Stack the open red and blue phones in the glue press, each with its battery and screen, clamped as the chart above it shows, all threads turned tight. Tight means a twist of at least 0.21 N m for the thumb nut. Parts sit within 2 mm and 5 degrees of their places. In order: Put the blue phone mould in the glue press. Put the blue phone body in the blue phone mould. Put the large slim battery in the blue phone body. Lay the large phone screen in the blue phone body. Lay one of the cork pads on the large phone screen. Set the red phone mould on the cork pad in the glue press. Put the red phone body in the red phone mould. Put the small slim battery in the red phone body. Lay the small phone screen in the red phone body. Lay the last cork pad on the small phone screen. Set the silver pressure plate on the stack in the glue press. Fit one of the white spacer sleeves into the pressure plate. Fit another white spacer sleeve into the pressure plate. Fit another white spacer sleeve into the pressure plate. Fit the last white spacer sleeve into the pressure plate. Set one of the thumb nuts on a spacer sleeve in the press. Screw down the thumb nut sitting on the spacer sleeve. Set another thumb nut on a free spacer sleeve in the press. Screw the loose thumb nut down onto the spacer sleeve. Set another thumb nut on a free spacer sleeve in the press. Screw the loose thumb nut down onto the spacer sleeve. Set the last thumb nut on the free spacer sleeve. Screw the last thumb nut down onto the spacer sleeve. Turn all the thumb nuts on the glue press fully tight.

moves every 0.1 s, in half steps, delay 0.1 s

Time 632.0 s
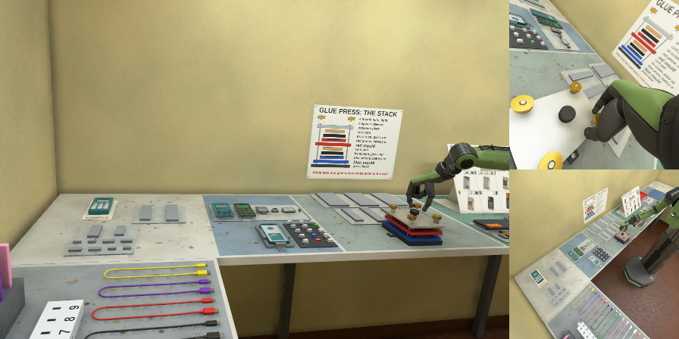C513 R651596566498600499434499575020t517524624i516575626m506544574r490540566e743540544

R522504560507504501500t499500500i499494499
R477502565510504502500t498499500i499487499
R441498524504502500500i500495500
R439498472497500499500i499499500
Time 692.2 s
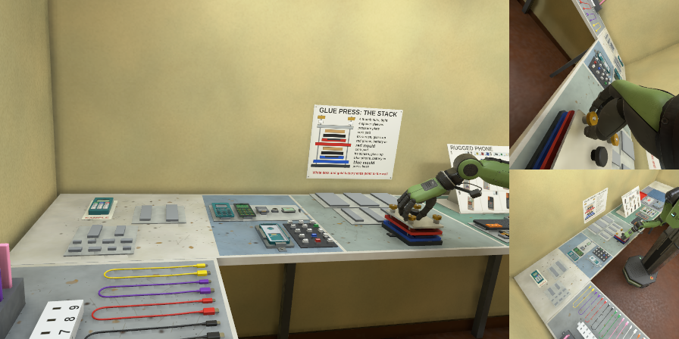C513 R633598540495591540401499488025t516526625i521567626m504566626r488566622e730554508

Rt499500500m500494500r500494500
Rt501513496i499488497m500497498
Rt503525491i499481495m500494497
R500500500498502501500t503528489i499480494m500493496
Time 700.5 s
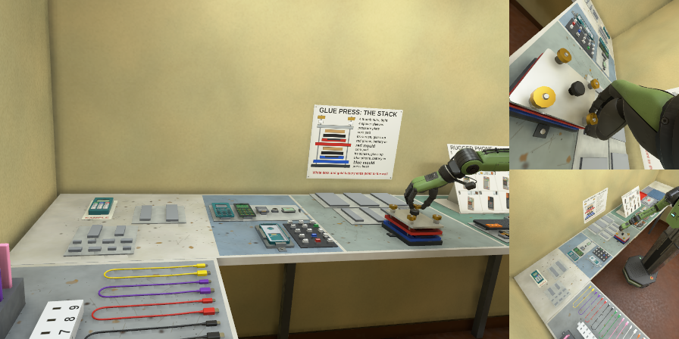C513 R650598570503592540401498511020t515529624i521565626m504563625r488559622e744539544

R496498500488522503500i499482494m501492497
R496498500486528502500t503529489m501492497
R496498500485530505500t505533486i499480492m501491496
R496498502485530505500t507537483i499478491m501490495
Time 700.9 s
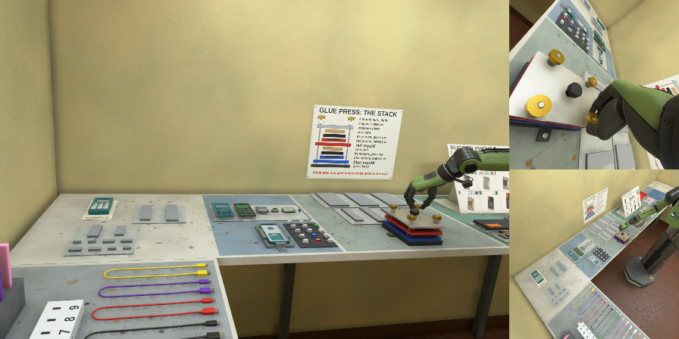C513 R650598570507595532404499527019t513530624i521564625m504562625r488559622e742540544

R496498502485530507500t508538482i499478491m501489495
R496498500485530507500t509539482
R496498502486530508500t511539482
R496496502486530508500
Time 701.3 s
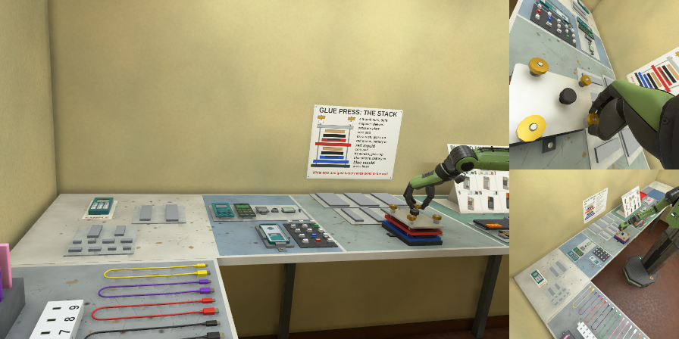C513 R650598570508598519412498547017t509530624i521562625m504562624r488559622e740541544

R496496502485532511500t514539481i499480492
R496496502485532511500
R497496503486530513500t516539481
R496496502491518509500
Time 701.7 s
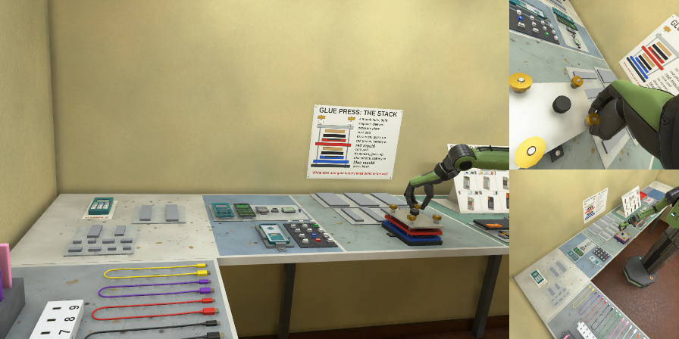C513 R650598570504600507425498566017t507531623i523562625m505562625r488559622e740541545

R496496500497508503500t518539481
hold
hold
R493496499497506503500t510521493i498490496m500494498
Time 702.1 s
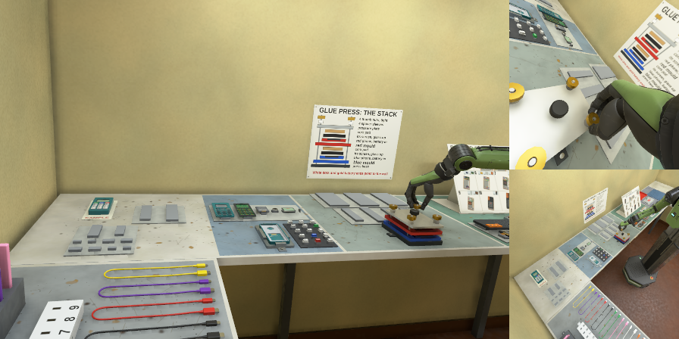C513 R650598571502600505429498570017t508531623i523562625m505562625r488559622e740541545

R492494501495512504500t499500500i500499500m500499500
R492494501494514507500t500499500i500501500m500501500r500502500
R494494501494512507500t501498500i500503500m500503500r500503500
R496496502494510507500t502499499i500505500m500505500r500505500
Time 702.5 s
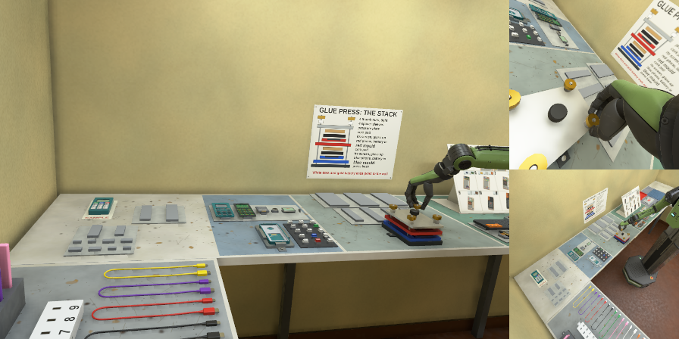C513 R649598571499600501434498575021t505527624i523562625m505563625r488560622e740541545

R498498501494510507500t504494499i500509500m500508500r500510500
R500498500494510507500t508495500i499506500m500505500r500510500
R500498500496508506500t510496501m500503501
Rt506499501
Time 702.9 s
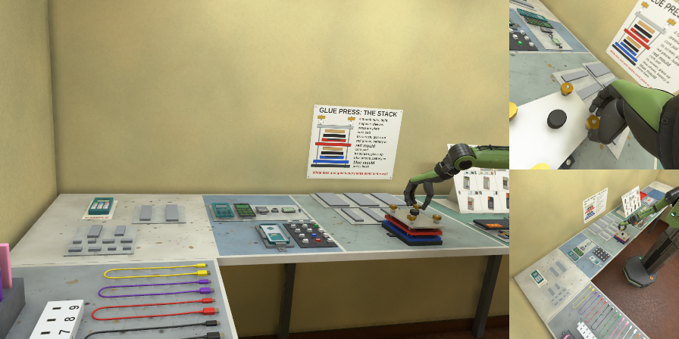C513 R649597571494600498440498580035t511521623i523570625m505570625r488570622e741540546

Rt502501501i499501501
Rm499501500
Rt500502500
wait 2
R502502499507488490500
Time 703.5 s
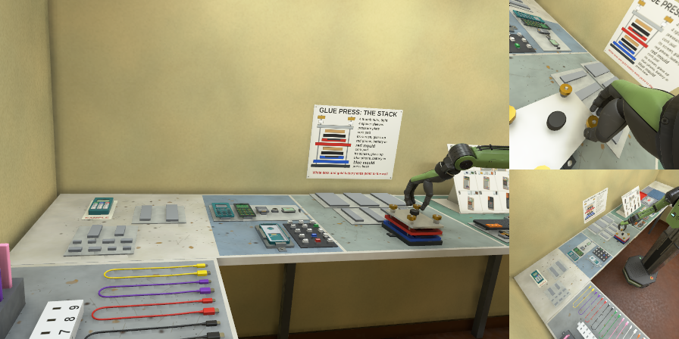C513 R649597571493600497441498581035t515522624i521571626m504572626r488572622e741540546

R504504500514474483500
R501504497518466481500
R500502496518460481500
R499500494520456482500
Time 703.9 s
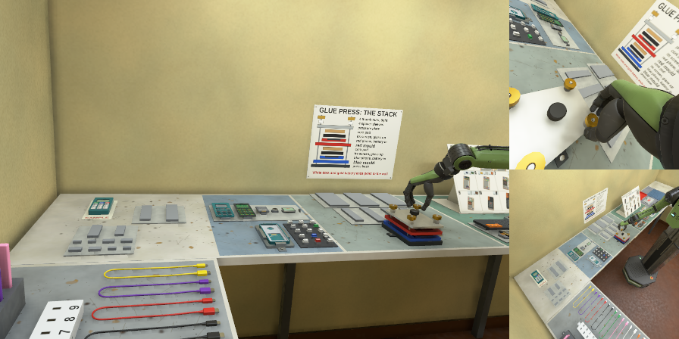C513 R649598571504600507426498568035t515522624i521571626m504572626r488572622e740541545

R500500496522452486500
R500502496523452488500
R502502495524450489500
R502502495525450491500
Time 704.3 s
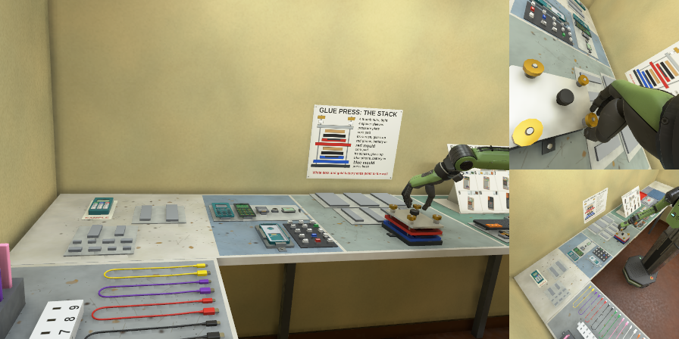C513 R650598571509596526408499538035t515522624i521571626m504572626r488572622e741540544

R504502494524454494500t500504500i500494500m500495500r500495500
R503502497515470495500t500505500m500494500r500494500
Ri500494500m500494500r500494500
Rt500504500i500498499m500494499r500494500
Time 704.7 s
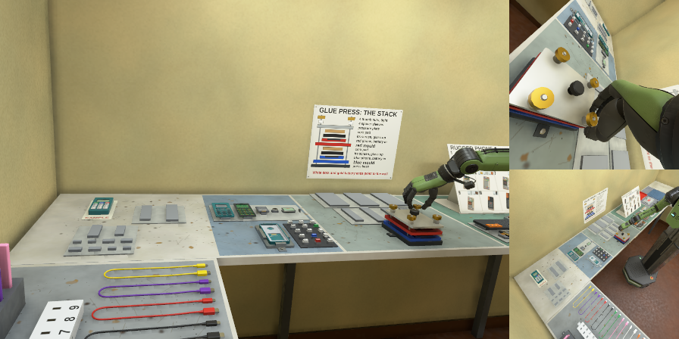C513 R650598571504591541401499511027t515526624i521567626m504567626r488567622e744539544

Rt500501500m500494499r500494500
Rt500499500m500494500r500494500
Rt500501500m501500500r500497500
Rt501516496i499491498m501498499
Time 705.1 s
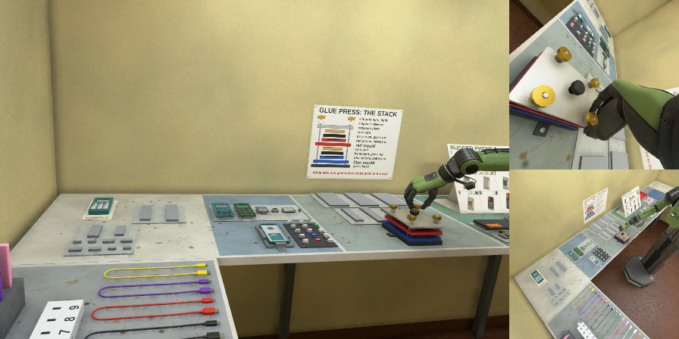C513 R650598571504591541401499511024t515526624i521567625m503562626r488560622e744539544

Rt503528490i499484495m501494496
Rt502524492i499486496
R499498498498502501500t502526490i499483494m500492496
R497498499495512502500t503529488i499481493m500491496
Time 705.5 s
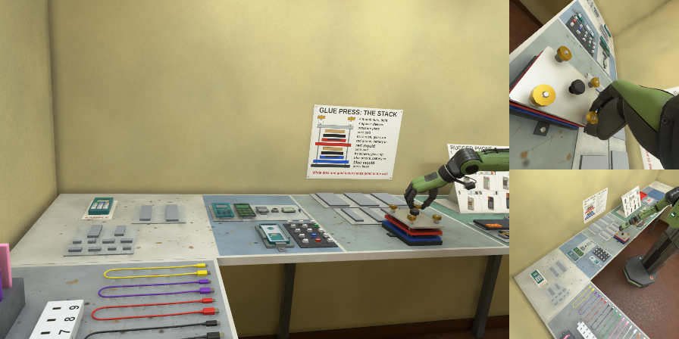C513 R650598571504591540401499512020t515530624i521566625m504562625r488560622e744539544

R496498500488522503500t503532486i499478492m500490496
R496496500486528504500t504536483i499477491
R496496500485530505500m501491496
R496496500485530507500
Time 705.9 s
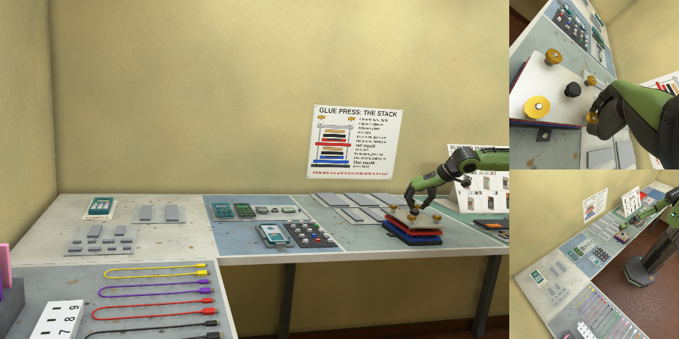C513 R650598571509595530405499530018t513531623i520565625m503561624r488560622e742540544

R496496500485530507500
R496496500485530507500
R495496498486530508500
R496496500484530509500t511535483i500479492
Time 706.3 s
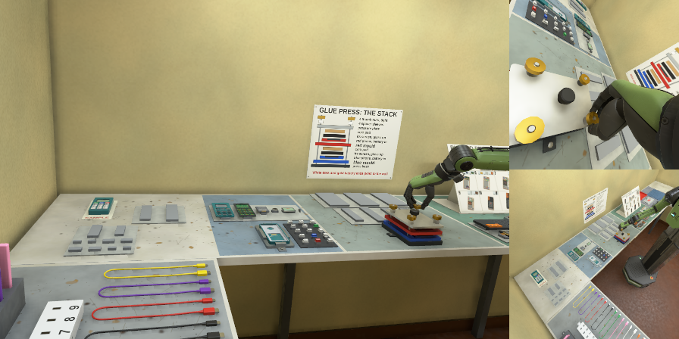C513 R650598571509598518413499550017t509531623i520564624m504561624r488560622e740541544

R496496500485532511500
R496496502485532511500
R496496500486530513500t514535483m500490496
R496496500491520509500
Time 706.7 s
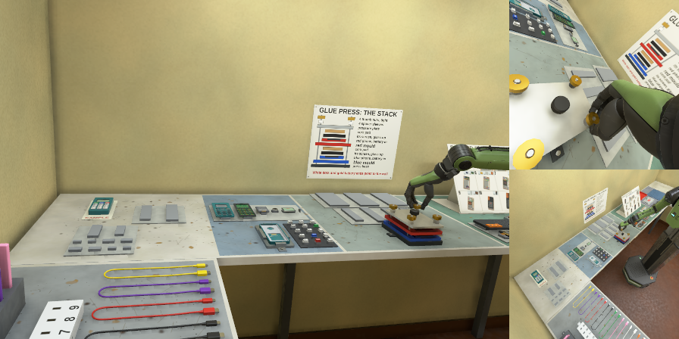C513 R650598571504600506427498568016t507532623i522563624m504561624r488560622e740541545

Rt517535483
hold
Rt519535483
Rt515527490i498485495m501493497
R493492499497506503500t505510498i499495499m500497499
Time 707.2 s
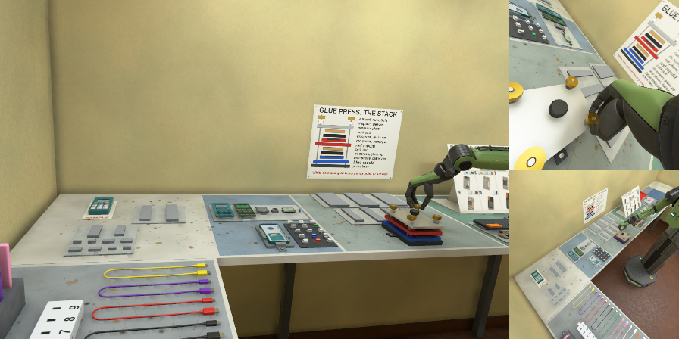C513 R650598571503600505429499570016t507532623i522563624m503561624r488560622e740541545

R491490500496512506500t499499500i500501500m500501500r500501500
R493492499494512507500t500498500i500502500m500502500r500503500
R495492498494512507500t501498499i500504500m500504500r500504500
R497496499494512507500t502498499i500505500m500504500r500505500
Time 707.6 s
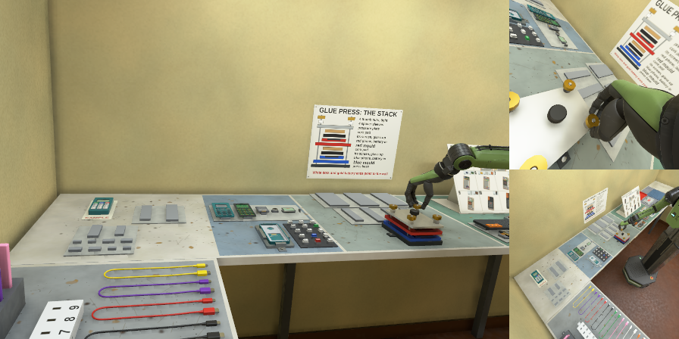C513 R649597571498600501435498576023t505527623i522565625m503564624r488562622e740540546

R498498501494510507500t506494500i500507500m500507500r500510500
R498500501496508506500t510494501i500504500
R500500500495508504500t511495502i500502501m501504501
Rt505499501m501502501
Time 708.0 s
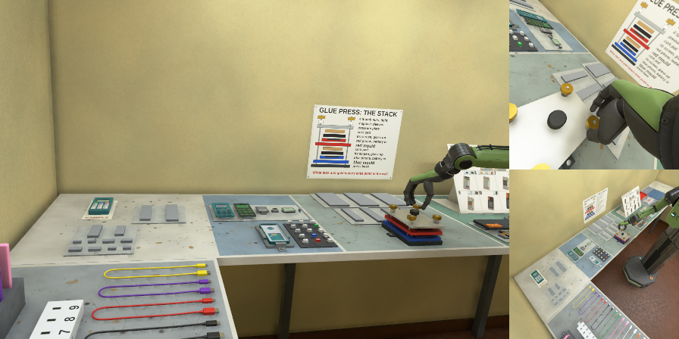C513 R648597571494600498440498580035t514521624i522571625m503570625r488571622e740540546

Rt501501501
Rt499502500
Ri499500500
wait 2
R501502502508486492500
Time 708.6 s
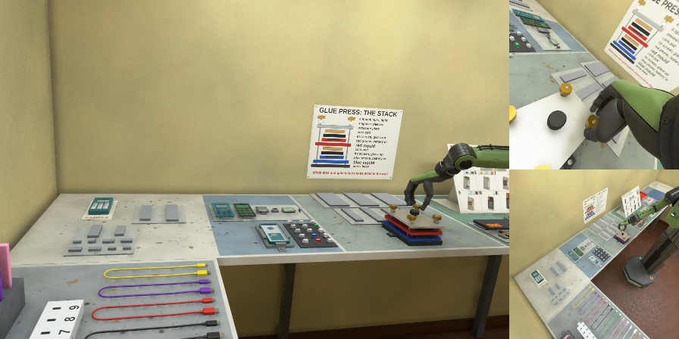C513 R649597571494600497441498581035t515522624i521571626m504571625r488572622e741540546

R503504501515472485500
R502504499518464481500
R500502496519460483500
R499500494521456484500
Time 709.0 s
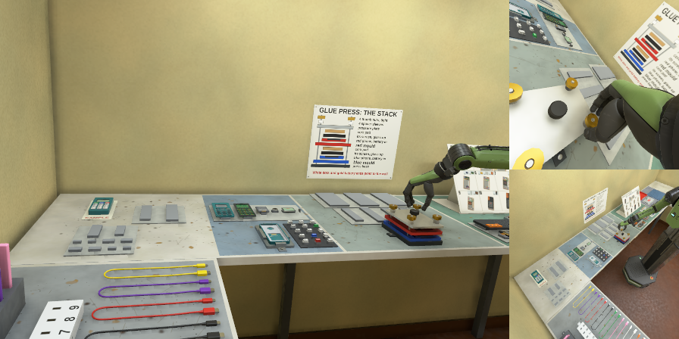C513 R649598571505599509423498564034t515522624i521571626m504571625r488572622e740541545

R499500494521454484500
R499502494523452488500
R502502495524450489500
R504502494525450491500
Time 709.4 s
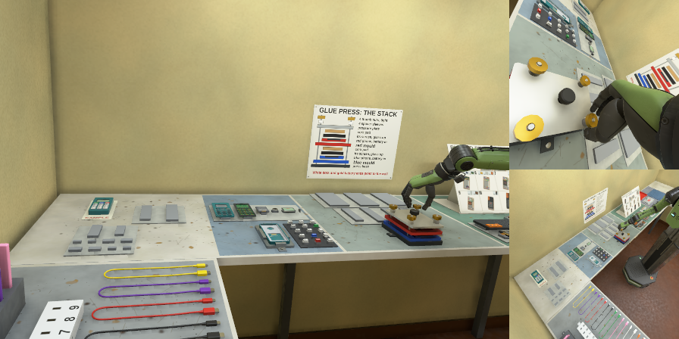C513 R650598571508595529406498533034t515522624i521571626m504571625r488572622e742540544

R504502494524454494500t500504500i500495500m500496500r500495500
R503502497516472497500t500505500i500494500m500495500r500494500
R502500499506490499500i500494500m500495500r500494500
Rt500504500i500499500m500495500r500494499
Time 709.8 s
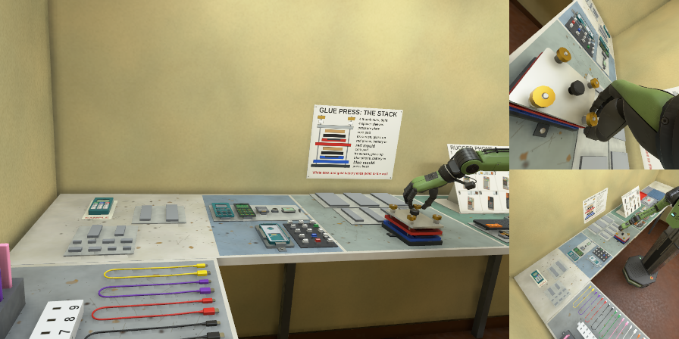C513 R650598571503591541401499511026t515526624i521567626m504567625r488566622e744539544

R499500498500500500500t500504500m500495500r500494500
Rt500499500m500495500r500494500
R500500500m500497500r500495500
Rt501515496i500490497m500496498r500498500
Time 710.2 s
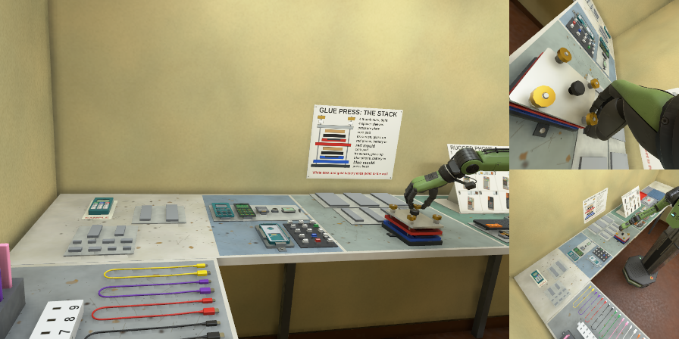C513 R650598571503591541401498511025t515526625i521567626m504563626r488559622e744539544

Rt503528491i500483495m501493496
Rt502526491i500485495
R500500500498502501500t502527490i499483495m501492497
R497500499494512501500t503530488i498480493m500490496
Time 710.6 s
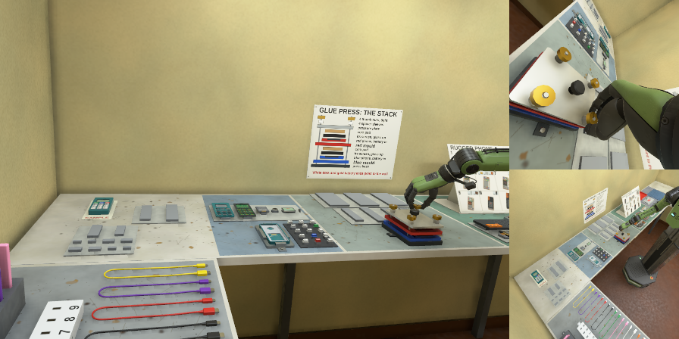C513 R650598571503591540401498512020t516529624i522566625m504562625r488559622e744539544

R496498500487524501500t503533486i498478492m500489495
R496498502484530503500t504535484i499477491
R496498502485532505500t505537483i500476491
R496498500484532507500
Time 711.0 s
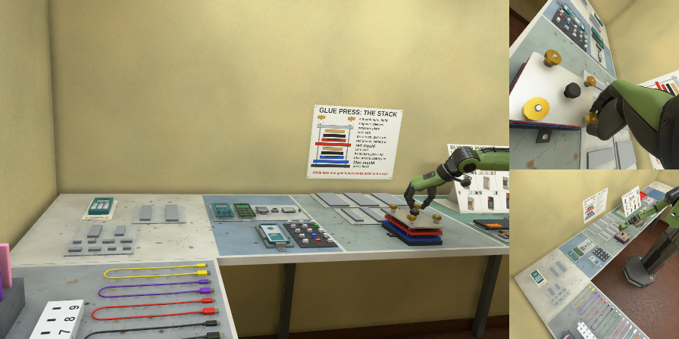C513 R650598571508595530405499531018t513530624i521565625m503561624r488559622e742540544

R496498500484532507500t507536483
R496498500485530507500
R496498500486530508500t510536483i498478491
R496496502485532511500
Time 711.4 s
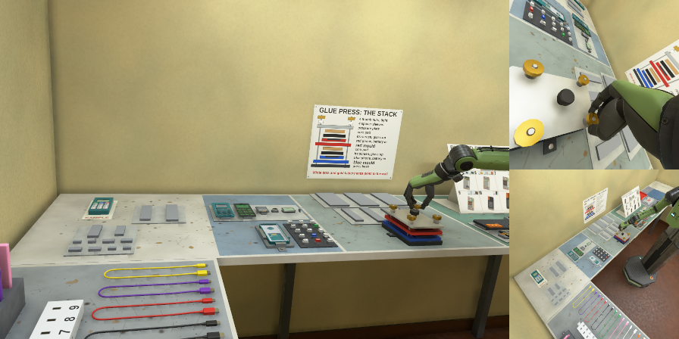C513 R650598571508598517414498552017t509530623i523563625m503561624r488559622e740541544

R496496502485534511500t513537482
R496496502483534512500
R496496502486532513500t515536482
R496496500491520510500
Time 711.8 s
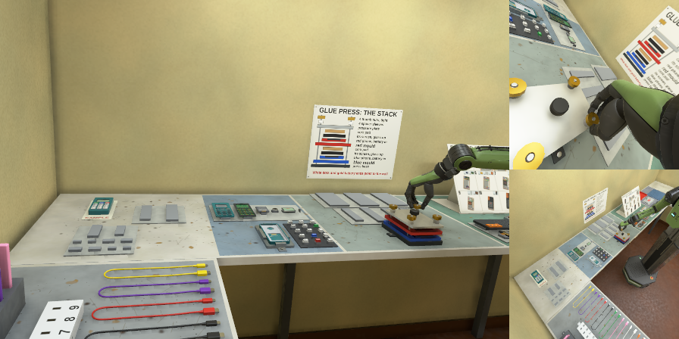C513 R650598571502600505429498571015t507532623i524562625m504561624r488559622e740541545

Rt518536483
hold
Rt519535482i496479490
Rt515527490i496483493m501493497
R491494500497506503500t506510498i498494498m500498499
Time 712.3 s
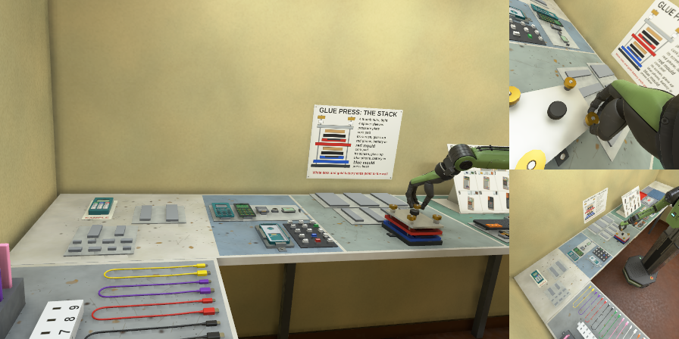C513 R650598571501600503431498573015t508532623i524562625m503561624r488559622e740540546

R491492500496510506500t500499500i501501500m500501500r500501500
R491492500494512507500t500499499i502502500m500502500r500503500
R493494499494512507500t501498499i501504500m500504500r500504500
R495496498494512507500t502498499i501505500m500504500r500505500
